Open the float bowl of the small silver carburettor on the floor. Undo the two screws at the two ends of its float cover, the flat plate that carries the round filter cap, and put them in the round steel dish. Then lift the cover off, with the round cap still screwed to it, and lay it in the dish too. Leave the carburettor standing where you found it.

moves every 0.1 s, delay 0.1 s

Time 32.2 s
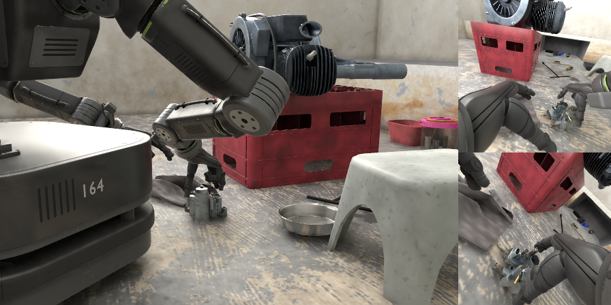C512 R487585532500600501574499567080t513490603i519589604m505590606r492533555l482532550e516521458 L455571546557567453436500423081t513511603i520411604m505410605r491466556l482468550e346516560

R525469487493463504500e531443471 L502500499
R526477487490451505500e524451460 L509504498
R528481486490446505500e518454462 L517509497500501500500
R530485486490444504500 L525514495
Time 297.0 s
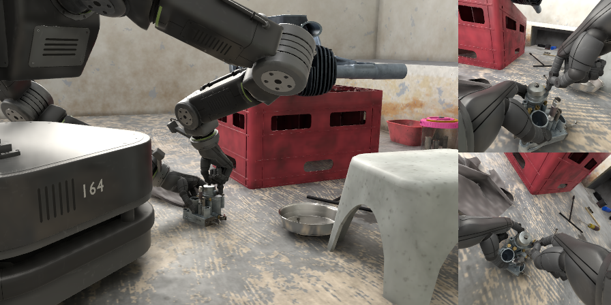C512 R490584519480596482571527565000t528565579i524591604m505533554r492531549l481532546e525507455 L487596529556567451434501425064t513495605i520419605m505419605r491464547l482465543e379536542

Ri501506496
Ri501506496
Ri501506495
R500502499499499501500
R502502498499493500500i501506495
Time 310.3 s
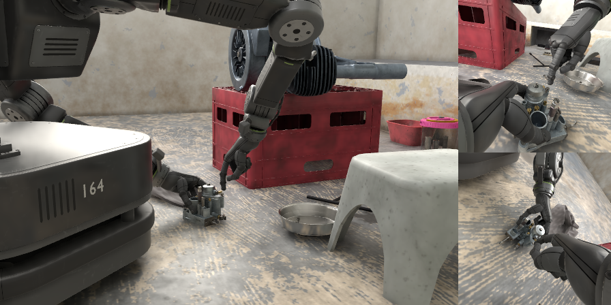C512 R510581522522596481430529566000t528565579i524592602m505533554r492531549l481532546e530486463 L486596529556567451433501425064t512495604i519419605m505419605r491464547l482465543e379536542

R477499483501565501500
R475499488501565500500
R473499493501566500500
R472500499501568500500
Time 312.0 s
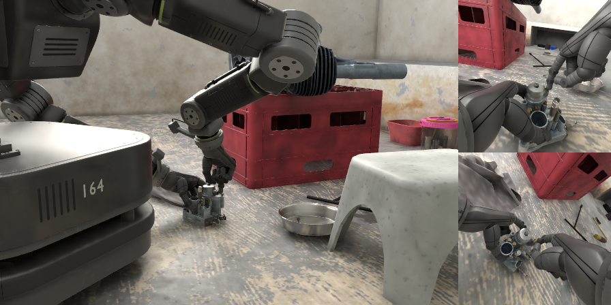C512 R492583517483596479560527576000t528565579i524592602m505533554r492531549l481532546e527501455 L486596529556567451433501425064t513495605i519419605m505419605r491464547l482465543e379536542

hold
R500501501
R500501501
hold
R500501501
R500502501
Ri501502500 Lt501467495
hold
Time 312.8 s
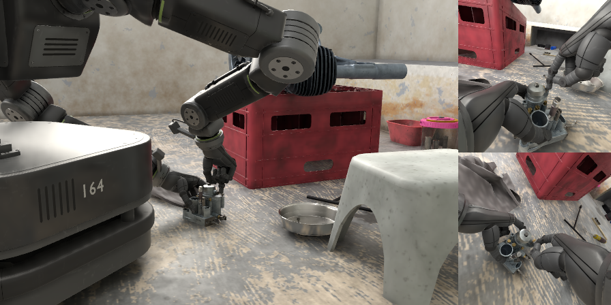C512 R492583518484596479560526576000t528565579i523590602m505533554r492531549l481532546e527501455 L486596529556567451434501425064t514495605i519419605m505419605r491464547l482465543e379536542

Ri502503499
R499503499
hold
Ri502505498
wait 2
R500501501 Lt500467495
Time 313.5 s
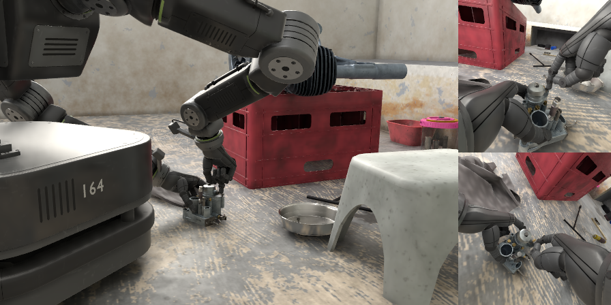C512 R492583517484597480560526576000t528565579i524592602m505533554r492531549l481532546e527502455 L486596529556567451434501425064t513495605i519419605m505419605r491464547l482465543e379536541

R500500501
Ri501504499
hold
hold
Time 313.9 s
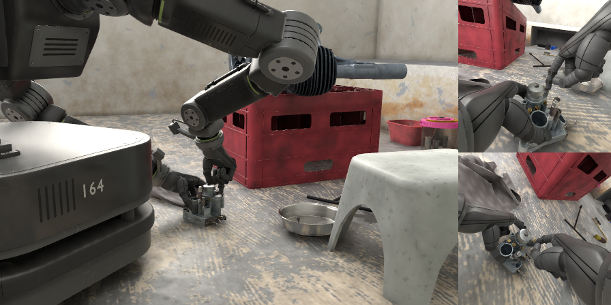C512 R492583518483596479560527576000t528565579i524592603m505533554r492531549l481532546e527502455 L486596529556567451434501425064t513495605i519419605m505419605r491464547l482465543e379536541

R500501500i501504498
R500502500i501503498
hold
Ri501505498
hold
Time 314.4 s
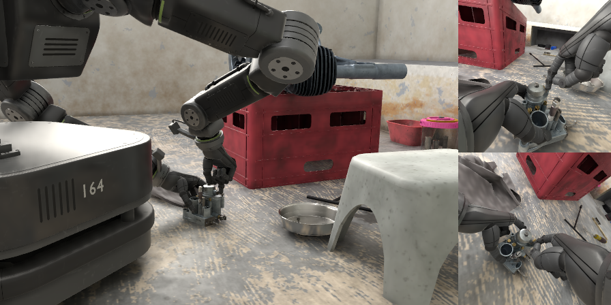C512 R492583518483596479560527576000t528565579i525591602m505533554r492531549l481532546e527502455 L486596529556567451434501425064t513495605i519419605m505419605r491464547l482465543e379536541

hold
R502501498499493500500
R505501497499485500500 Lt499467495
R510501496499474500500
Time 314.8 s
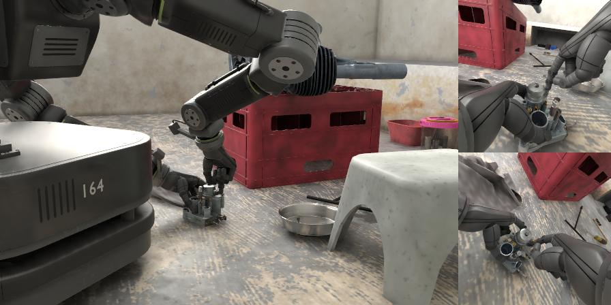C512 R492583517484596479557526578000t528565579i525592602m505533554r492531549l481532546e527501454 L486596529556567451434501425064t513495605i519419605m505419605r491464547l482465543e379536541

R515501497499467500500i500505498
R518501498499461500500e506481494
R519501500499459500500
R519501502499458500500
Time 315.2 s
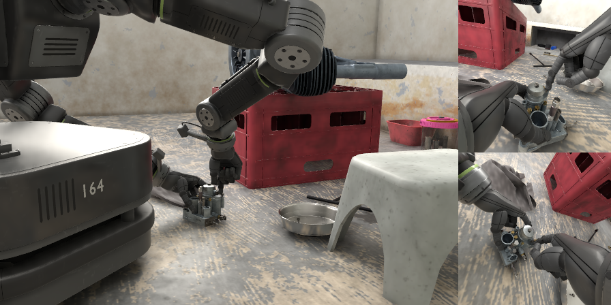C512 R497583516494596474523527593000t528565579i525592602m505533554r492531549l481532546e529497451 L486596529556567451434501425064t512495605i519419605m505419605r491464547l482465543e379536541

R519501504499459500500i500506497
R518501506499459500500
R517501508499459500500
R516501511499459499500
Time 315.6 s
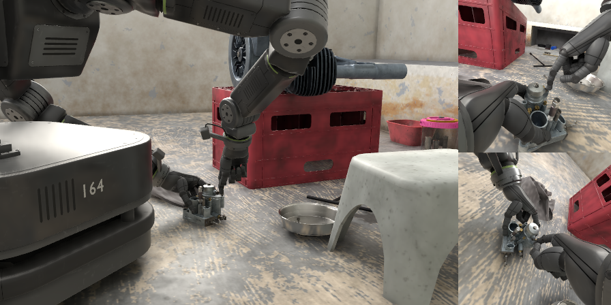C512 R503583517506596474477527594000t528565579i525592602m505533554r492531549l481532546e531491452 L486596529556567451434501425064t512495604i519419605m505419605r491464547l482465543e379536541

R515501513499459499500
R513501515499459499500
R511501516499458499500i498506498
R509502517500458499500
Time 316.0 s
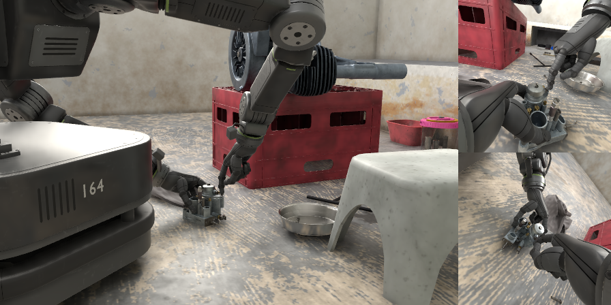C512 R509583521518596480436527572000t528565579i526592602m505533554r492531549l481532546e530488459 L486596529556567451434501425064t512495604i519419605m505419605r491464547l482465543e379536541

R507502518500459499500i497506498e492509526
R504502519500459499500
R502501520500459499500i496506498
R499501520500459498500
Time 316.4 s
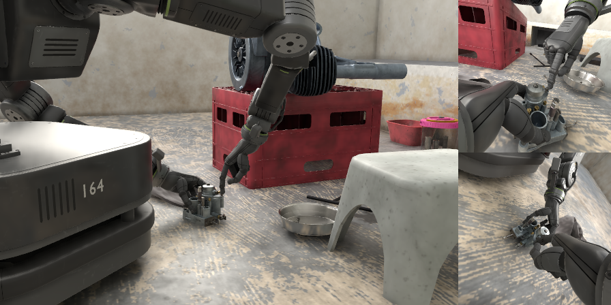C512 R511583527525596491410527533000t528565579i526592602m505533554r492531549l481532546e528491466 L486596529556567451434501425064t511495604i519419605m505419605r491464547l482465543e379536541

R497502520500459498500
R494502519500459498500i495506497e483507534
R492502519500459499500i495507497e482505534
R490502518501459499500i495506497
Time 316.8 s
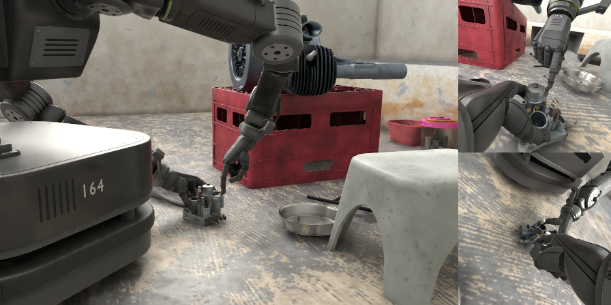C512 R511583534526596503404527487000t528565579i525592602m505533554r492531549l481532546e524494476 L486596529556567451434501425064t511495604i519419605m505419605r491464547l482465543e379536541

R488502517501459499500
R486502515501459498500
R484501513501459498500i494506497 Lt502467496i501512502
R483501511501459499500e484500523
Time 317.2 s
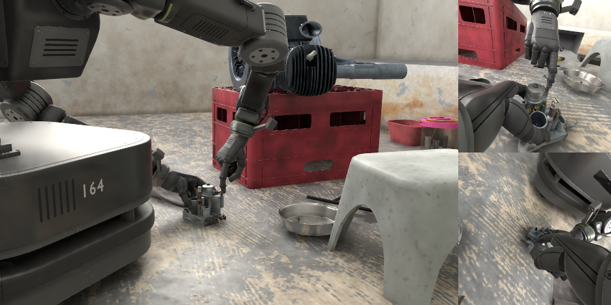C512 R507583540522596515422527443000t528565579i525592602m505533554r492531549l481532546e518496486 L486596529556567451434501425064t511495604i519419605m505419605r491464547l482465543e379536542

R483502510501462499500i494506498e485498520
R487502507501473499500i495506498
hold
R497502500501495500500i497504498
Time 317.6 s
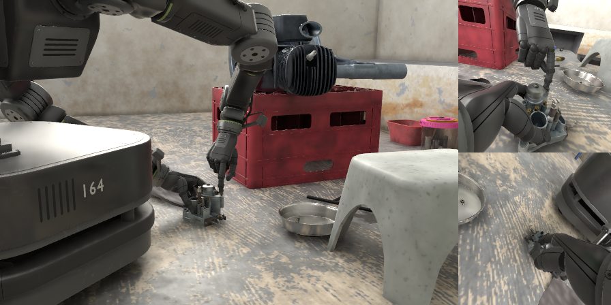C512 R502583543514596523451527417000t528565579i521594601m505533554r492531549l481532546e513495493 L486596529556567451434501425064t511496605i520419605m505419605r491464547l482465543e379536542

Ri498504498
hold
R499501500501501500500i501503499 Lt503467495m500523498
R501500500501504499500
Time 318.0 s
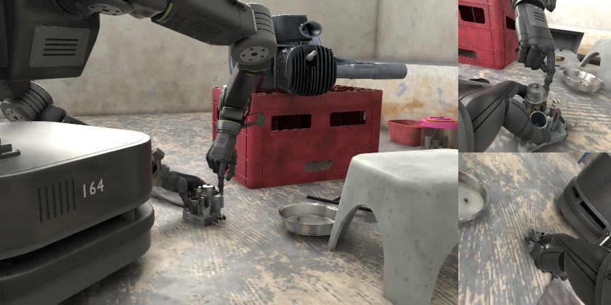C512 R502583543513596523453527416000t528565579i521594601m505533554r492531549l481532546e513495493 L486596529556567451434501425064t511496605i520419605m505419605r491464547l482465543e379536542

R502498499501507499500i500503499
R504495498501510500500i500503499
R506492497501515500500i501502500
R512492493501531500500
